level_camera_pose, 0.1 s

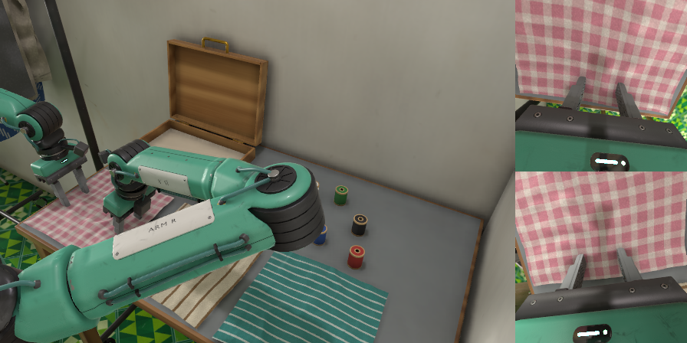R -299 660 667, -27 95 16, 52 0 86, 50. L -460 661 764, 13 99 -7, -51 0 -86, 47. Base. Camera 676, 0 61 79, 100 0 0
R425665417473595516552500586050 L385665441513599493449500414047 B500500500

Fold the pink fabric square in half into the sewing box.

R425666417474595516552500586051 L385666441513599493449500414050
